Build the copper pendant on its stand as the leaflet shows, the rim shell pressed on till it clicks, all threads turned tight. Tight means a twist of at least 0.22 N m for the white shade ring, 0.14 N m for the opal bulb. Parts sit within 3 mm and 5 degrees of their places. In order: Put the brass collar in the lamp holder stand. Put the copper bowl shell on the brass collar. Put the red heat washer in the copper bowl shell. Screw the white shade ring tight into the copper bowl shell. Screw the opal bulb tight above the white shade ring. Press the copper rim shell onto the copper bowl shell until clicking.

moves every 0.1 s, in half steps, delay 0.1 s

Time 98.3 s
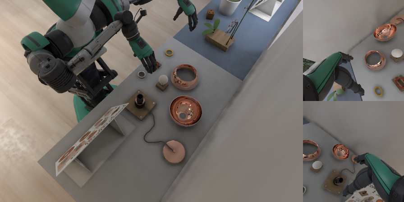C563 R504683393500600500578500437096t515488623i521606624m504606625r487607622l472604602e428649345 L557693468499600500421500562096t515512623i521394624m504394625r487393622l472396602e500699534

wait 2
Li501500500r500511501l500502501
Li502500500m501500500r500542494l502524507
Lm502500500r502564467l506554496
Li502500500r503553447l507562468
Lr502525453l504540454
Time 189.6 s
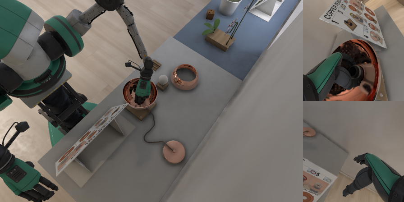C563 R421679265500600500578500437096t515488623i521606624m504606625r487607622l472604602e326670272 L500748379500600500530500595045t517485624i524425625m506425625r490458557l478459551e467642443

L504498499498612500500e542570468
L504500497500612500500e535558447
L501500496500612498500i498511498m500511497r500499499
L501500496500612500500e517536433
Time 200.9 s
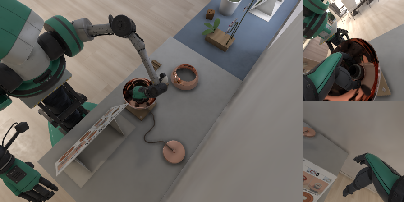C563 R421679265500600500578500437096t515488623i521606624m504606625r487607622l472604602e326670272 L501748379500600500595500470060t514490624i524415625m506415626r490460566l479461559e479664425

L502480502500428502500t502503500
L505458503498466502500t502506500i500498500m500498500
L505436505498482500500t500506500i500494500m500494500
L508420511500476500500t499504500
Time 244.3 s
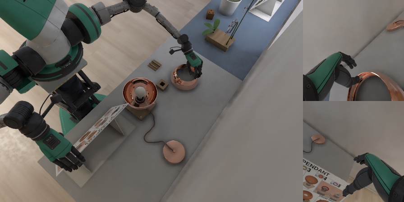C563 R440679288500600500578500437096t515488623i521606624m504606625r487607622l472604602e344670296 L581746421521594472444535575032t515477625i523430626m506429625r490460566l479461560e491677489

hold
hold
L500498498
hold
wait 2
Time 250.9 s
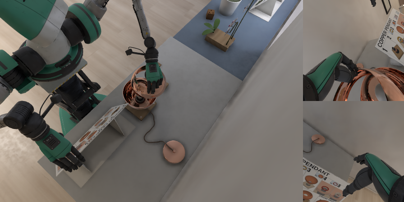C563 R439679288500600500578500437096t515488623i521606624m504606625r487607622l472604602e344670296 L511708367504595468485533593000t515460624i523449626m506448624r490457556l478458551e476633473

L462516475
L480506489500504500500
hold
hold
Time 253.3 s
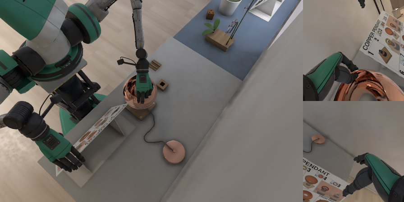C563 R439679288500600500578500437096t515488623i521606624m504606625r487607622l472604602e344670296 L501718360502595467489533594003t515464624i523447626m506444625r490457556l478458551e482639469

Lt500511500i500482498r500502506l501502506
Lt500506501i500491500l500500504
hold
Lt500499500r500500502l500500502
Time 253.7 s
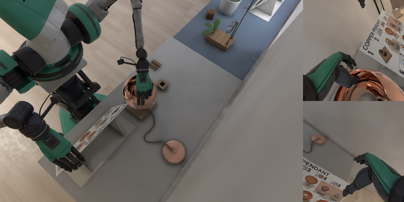C563 R439679288500600500578500437096t515488623i521606624m504606625r487607622l472604602e344670296 L501718360502595468489532594030t515476624i524429625m506432625r490460562l478460556e482639469

Lt500499500r500500502
Li500501500r500500502
Lr500500502l500500501
Lr500500502
hold
L498496502l501501501
L498480512
L497464523502500500500t500503500i500497500m500497500
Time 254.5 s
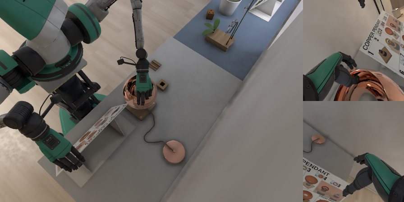C563 R439679288500600500578500437096t515488623i521606624m504606625r487607622l472604602e344670296 L501718360502595468489532594028t515475625i524432625m506432625r490460566l478460559e482638469

L497456539512500500500t500508500i500491500m500491500
L497460549522500501500t500514500i500486500m500486500e424430488
L497468551531500502500t500517499i500483500m500483500e437446495
L499480549533500503500t500518500i500483500m500482500e460472506
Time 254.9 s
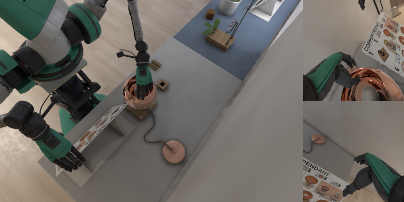C563 R439679288500600500578500437096t515488623i521606624m504606625r487607622l472604602e344670296 L501710367502597474489526596043t515482625i524424625m506424625r490460566l479461559e472629470

L502486546533500501500t500519500i500482500m500482500e477486509
L504490542529500502500t500518499i500486500m500482500e483492506
L502490532522500501500t500514498i500490500m500486500e488494504
L500494516i500494499m500492500e494496501
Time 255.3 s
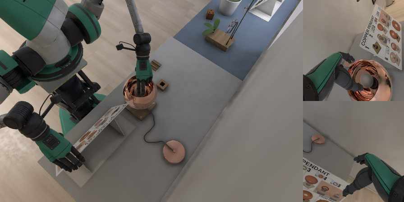C563 R439680288500600500578500437096t515488623i521606624m504606625r487607622l472604602e344670296 L501707377500600494489506599088t515505625i524402625m506402625r490460566l479461559e466625472

L499496504i500496499e498498500
L498500500502500500500t500501500e500498498
hold
hold
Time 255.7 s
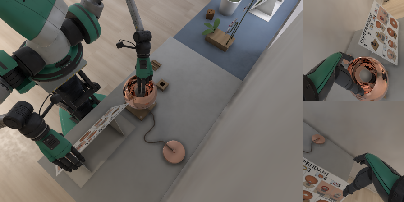C563 R439679288500600500578500437096t515488623i521606624m504606625r487607622l472604602e344670296 L501706380500600500489500599096t515513623i524397625m506394625r490460566l479461559e465625472

Li500497499
Lt500502499i500494497m500499499
Lt500510495i499486493m500492496r499499512l500500502
Lt500518489i498480488m499484490r497480539l499496526
Lt501520486i498479486m498483488r494441547l495465545
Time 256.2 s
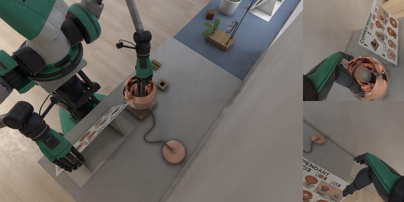C563 R439679288500600500578500437096t515488623i521606624m504606625r487607622l472604602e344670296 L501706380500600500489500599096t515518620i523391623m506390623r490460572l479461561e465625472

Lt500515488i498483485m498484487r496420529l491424530
Li499491490m499489491r500427501l488418499
Lt497503497l494449483
Lt500501498r502484492l500485488
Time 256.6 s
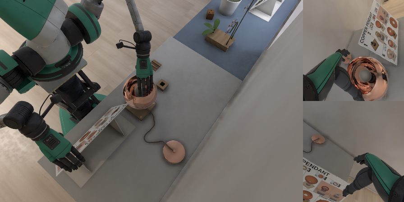C563 R439679288500600500578500437096t515488623i521606624m504606625r487607622l472604602e344670296 L501706380500600500489500599096t515536607i521371608m504371609r486378610l469385594e465625472

L500500500t501498501i500503502m500502502r501501502l504502502
L500508500t501492506i500505504m500508507r500505504l503502502
L500516500t500490508i500505504l501502502e512508500
L500524500t500494506i500504504r500505504l500501501e516512502
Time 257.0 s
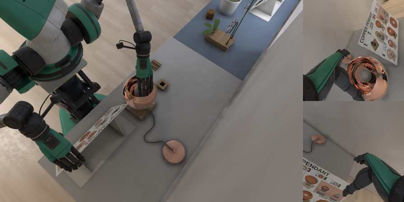C563 R439679288500600500578500437096t515488623i521606624m504606625r487607622l472604602e344670296 L501707380500600500489500599096t515532610i521374610m504374612r488374609l471382591e466625472

L500524500t500499501i500504503m500504503r500504504l500501501e516514502
L500524500t500501500i500504504e516512500
L500522500t500499500i500504503e514510500
L500522500r500501500e514510500
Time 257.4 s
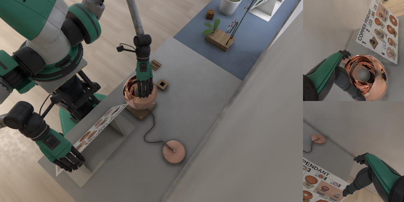C563 R439679288500600500578500437096t515488623i521606624m504606625r487607622l472604602e344670296 L501712380500600500489500599096t515528613i521378614m504379616r488379613l471383592e469627472

L500522500t500501500m500501501e514510500
L500520500t500495503i500505502m500503501
L500520500t500500501i501500500m500501500
L498522502t500498501i500503502m500502501r500504503l500504503
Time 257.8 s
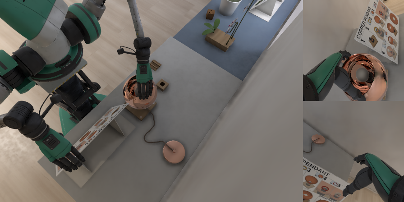C563 R439679288500600500578500437096t515488623i521606624m504606625r487607622l472604602e344670296 L501716379500600499488501599096t515527614i521380615m504379616r488379613l471383592e471629472

L498528502r500506504l500505505
L500530502i500505503m500504502
L500536502r500501500
L500534502r500501501
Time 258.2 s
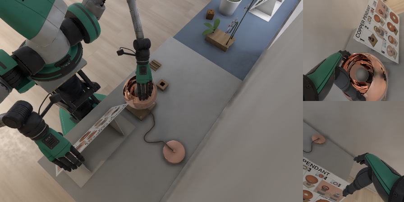C563 R439679288500600500578500437096t515488623i521606624m504606625r487607622l472604602e344670296 L501718379501600499488501599096t515529613i521377614m504377616r488382615l471387596e472629471

Li500506503
Lm500505502r500501500
Lr500503501
hold
L500524502t500498501i500504502m500503501r500501501
L500510502t500499500i500501500m500501500r500500501
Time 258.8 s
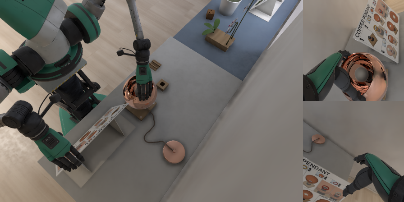C563 R439679289500600500578500437096t515488623i521606624m504606625r487607622l472604602e344670296 L501718379501600500489500599096t515529613i521377613m504376615r487381614l471388597e472629470

L500494502t500501499i500499499m500499499r500499500l500499499
L500476502t500503498i500499499m500499499r500499499l500498498
L499464496t500504498i500498499m500499499r500498498
L498460488t500501499r500495496l500494495
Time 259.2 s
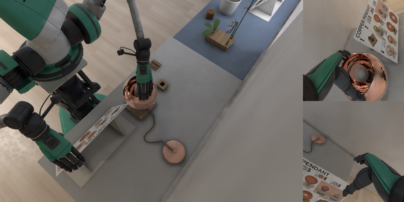C563 R440680288500600500578500437096t515488623i521606624m504606625r487607622l472604602e344670296 L501716379500600501489499599096t515530613i521376612m504375614r487380614l472388597e471629471

L501472476i500500499r500495496l500495495
L504492459i500502500m500501500l499492493
L506518457r500499499
L504542473l499496496
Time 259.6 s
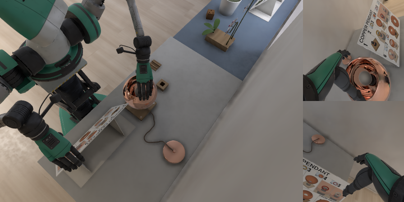C563 R439679288500600500578500437096t515488623i521606624m504606625r487607622l472604602e344670296 L501711375500600500489500599096t515531611i521375611m504374613r487375610l472384594e471627468

L501546496l499497497
L496534517
R498498502 L497514525
L497498523e500506526
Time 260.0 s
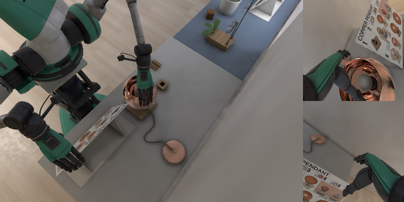C563 R440680288500600500578500437096t515488623i521606624m504606625r487607622l472604602e344670296 L502719372500600500489500599096t515531611i521376612m504375613r487375610l471380589e474628464

L498490514
L499484506i500500501
L499484504
Lt500507496
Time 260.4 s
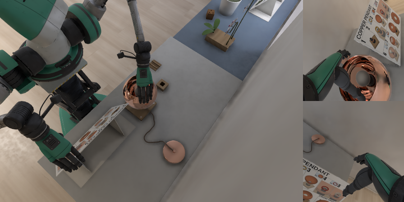C563 R439680288500600500578500437096t515488623i521606624m504606625r487607622l472604602e344670296 L501718375500600500489500599096t515526615i521376612m504375613r487375610l471379589e473629468

hold
Lt500510494
Lt500511493
L500496502t500512492
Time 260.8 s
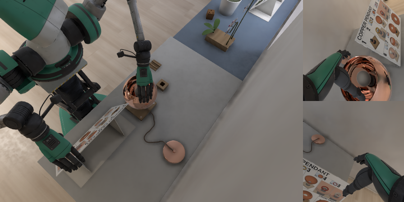C563 R439679288500600500578500437096t515488623i521606624m504606625r487607622l472604602e344670296 L501717375500600499489501599096t515525616i521376612m504375613r487375610l471379589e473629469

L499494504t499513491
L499490504t498513490
Lt500516488
Lt499517486
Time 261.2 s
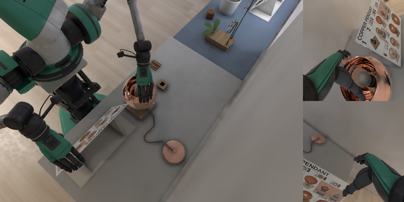C563 R440680288500600500578500437096t515488623i521606624m504606625r487607622l472604602e344670296 L501716375500600499488501599096t515525616i521376612m504375613r487375610l471379589e473629469

Lt499519484
Lt500520482
Lt496521480
L499494504t497522479
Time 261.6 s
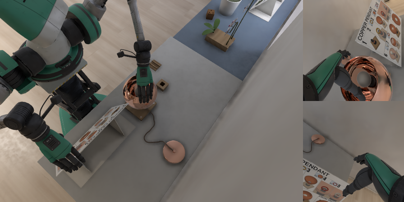C563 R440680288500600500578500437096t515488623i521606624m504606625r487607622l472604602e344670296 L501717375500600498488502599096t515526615i521376612m504375613r487375610l471379589e473629469

L499500492t495523479
L501500482t496522479
L503474477
L504446485t501505496
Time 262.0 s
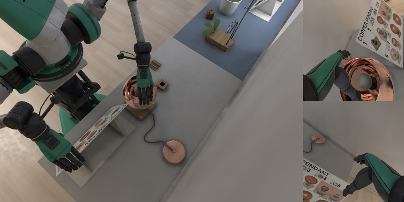C563 R439679288500600500578500437096t515488623i521606624m504606625r487607622l472604602e344670296 L502717373500600499488501599096t511537605i521376612m504375613r487375610l471379589e474629467

L510436513502494500500t503497505
L520442544500486500500t504495506
L529456575500478500500t502495506e458490562
L537470594500472500500e455494567
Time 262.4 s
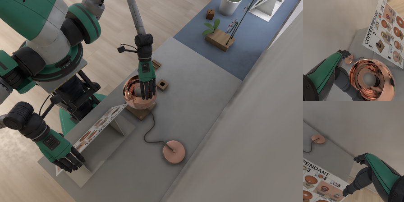C563 R439680288500600500578500437096t515488623i521606624m504606625r487607622l472604602e344670296 L504705377500600499482501598096t514534609i521376612m504375613r487375610l471379589e469626470

L541482603502470502500t500498502e453498565
L543490603502472500500
L541498603502472500500
L543500603502472500500
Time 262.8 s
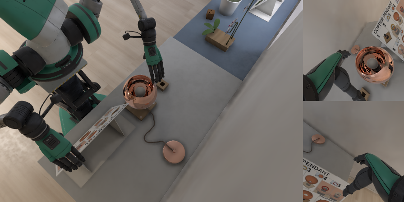C563 R439680288500600500578500437096t515488623i521606624m504606625r487607622l472604602e344670296 L512702397500600499463501593096t515531612i521376612m504375613r487375610l471379589e460626483

L541500605502470500500
L543498605502470500500
L543496605502472500500
L543496605502472500500
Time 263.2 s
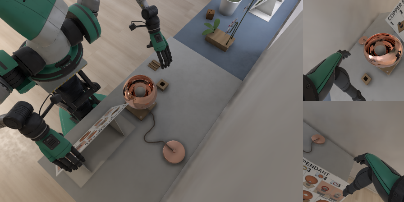C563 R439679288500600500578500437096t515488623i521606624m504606625r487607622l472604602e344670296 L520702417500600499445501584096t515531612i521376612m504375613r487375610l471379589e451627491

L543494605502472500500e467504523
L543494605504472499500e472504518
L540492599504472499500
L537494592502474500500
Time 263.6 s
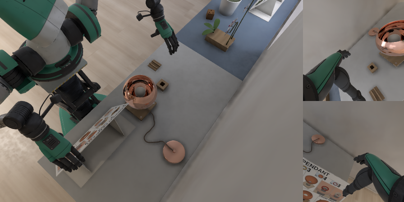C563 R439679288500600500578500437096t515488623i521606624m504606625r487607622l472604602e344670296 L528701438500600499431501572096t515531612i521376612m504375613r487375610l471379589e444628497

L528494571502480500500
L519496548502488500500
L509496523502494500500
hold
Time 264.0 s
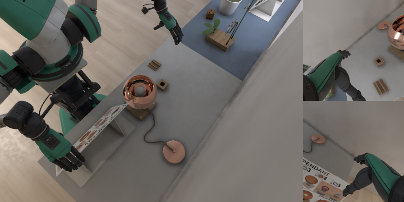C563 R439679288500600500578500437096t515488623i521606624m504606625r487607622l472604602e344670296 L533700451500600500422500563096t515531612i521376612m504375613r487375610l471379589e441628498

L500500502
L500500500
hold
hold
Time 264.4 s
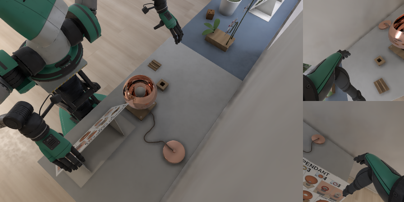C563 R439679288500600500578500437096t515488623i521606624m504606625r487607622l472604602e344670296 L533700451500600500422500563096t515531612i521376612m504375613r487375610l471379589e441628498

hold
hold
hold
hold
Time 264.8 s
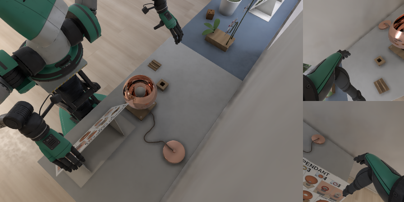C563 R439679288500600500578500437096t515488623i521606624m504606625r487607622l472604602e344670296 L533700451500600500422500563096t515531612i521376612m504375613r487375610l471379589e441628498

done
